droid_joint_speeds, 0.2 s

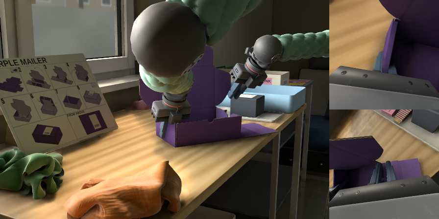R joints 53 20 -97 116 10 -88 106, 576 126 127, 63 10 -77, -6 -98 -17, 14. L joints -7 56 -27 116 27 -54 37, 576 400 25, 49 -7 -87, -12 -99 2, 9. Torso joints 857. Base. Camera -462 1002 338, 85 -49 -19, -50 -87 0

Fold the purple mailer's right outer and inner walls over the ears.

[0.02, 0.71, 0.40, 0.10, 1.39, 1.40, -0.52, 0.92, 0.18, 0.00, 0.00, -0.24, 0.40, 0.20, -0.17, 1.00, 0.001, 0.001, 0.001, 0.00]
